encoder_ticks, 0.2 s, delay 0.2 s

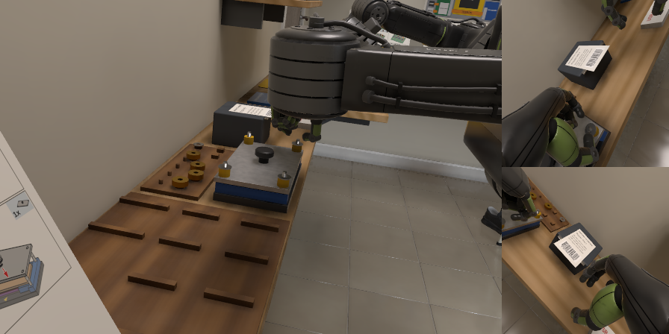R joints 120 96 -110 127 82 -65 18, 384 -365 113, 0 0 -100, 97 26 0, 43, tips 15 18 125, 24 75 126, 6 76 125, -10 40 66, -22 39 60. L joints 87 4 -89 105 54 -78 73, 392 -147 65, -4 -2 -100, -84 53 2, 16, tips 17 -25 107, 17 -69 108, 6 -44 74, -10 -41 66, -21 -39 59. Torso joints 333. Base. Camera 330 717 327, 15 -92 -35, -98 -20 10
3416,3144,796,3491,2984,1312,2254,43,15,18,125,24,75,126,6,76,125,-10,40,66,-22,39,60,3033,2090,1040,3247,2658,1162,2880,16,17,-25,107,17,-69,108,6,-44,74,-10,-41,66,-21,-39,59,333,0,0,2048

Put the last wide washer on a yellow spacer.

3418,3144,798,3491,2987,1309,2254,42,15,18,125,24,76,125,6,76,125,-10,40,66,-21,39,60,3059,2085,1042,3044,2790,1342,2399,16,17,-25,107,17,-68,108,6,-44,74,-10,-41,65,-21,-39,59,332,0,0,2048
